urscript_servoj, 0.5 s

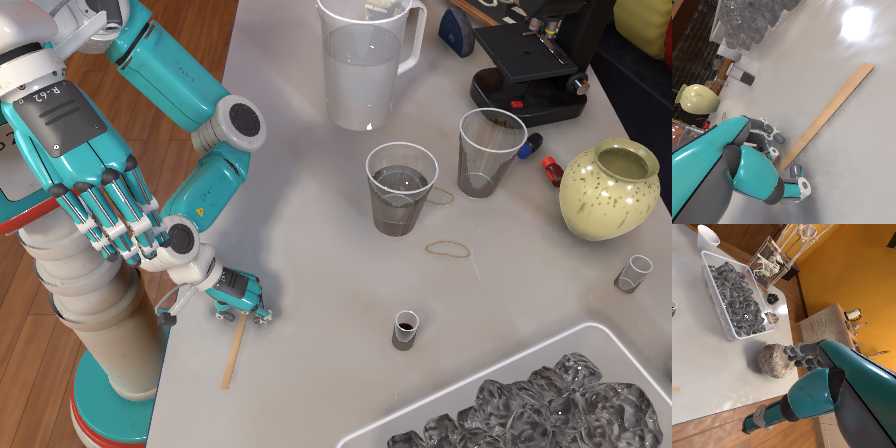R joints 123 7 -71 59 -108 99 -131, 430 -10 365, 0 0 -100, 100 0 0, 63, tips 10 -8 81, 14 69 82, 3 70 83, -8 70 80, -19 69 68. L joints 47 26 -66 103 9 -101 96, 363 92 -1, 0 0 -100, -80 -60 0, 15, tips 11 -14 72, 11 -48 73, 4 -28 49, -7 -27 43, -14 -26 39. Torso joints 280. Camera 696 -82 638, -44 46 -77, 71 70 1
servoj([2.1528, 0.1293, -1.2394, 1.0376, -1.8916, 1.7334, -2.2920]) # right
rq_move(0) # right
set_thumb([0.010, -0.008, 0.081]) # right
set_index([0.014, 0.069, 0.082]) # right
set_middle([0.003, 0.070, 0.083]) # right
set_ring([-0.008, 0.070, 0.080]) # right
set_little([-0.019, 0.069, 0.068]) # right
servoj([0.8145, 0.4599, -1.1603, 1.7931, 0.1633, -1.7661, 1.6792]) # left
rq_move(196) # left
set_thumb([0.011, -0.014, 0.072]) # left
set_index([0.011, -0.048, 0.073]) # left
set_middle([0.004, -0.028, 0.049]) # left
set_ring([-0.007, -0.027, 0.043]) # left
set_little([-0.014, -0.026, 0.039]) # left
set_torso([0.280])

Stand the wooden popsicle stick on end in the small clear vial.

servoj([2.1527, 0.1288, -1.2396, 1.0362, -1.8917, 1.7328, -2.2929]) # right
servoj([0.8084, 0.4599, -1.1631, 1.7870, 0.1583, -1.7574, 1.6821]) # left
rq_move(234) # left
set_thumb([0.011, -0.020, 0.071]) # left
set_index([0.012, -0.043, 0.072]) # left
set_middle([0.005, -0.028, 0.047]) # left
set_ring([-0.007, -0.027, 0.041]) # left
set_little([-0.013, -0.026, 0.038]) # left
